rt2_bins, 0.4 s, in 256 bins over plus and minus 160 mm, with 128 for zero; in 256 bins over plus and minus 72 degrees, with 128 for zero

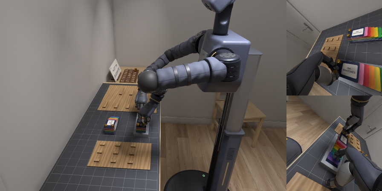R 424 -122 54, 1 2 -100, 4 100 2, 68, tips 15 5 124, 24 87 125, 6 89 125, -10 41 66, -22 39 59. L 413 70 94, 0 0 -100, -76 -65 0, 7, tips 15 -36 124, 24 -57 125, 6 -60 125, -10 -43 56, -22 -42 51. Base. Camera 390 1066 802, 3 -88 -47, -100 -3 0

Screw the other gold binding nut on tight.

0 128 128 128 128 128 128 72 128 128 128 128 128 128 128 128 128 128 128 128 128 128 128 127 128 128 128 128 58 255 128 128 128 128 128 128 128 128 128 128 128 128 128 128 128 128 128 128
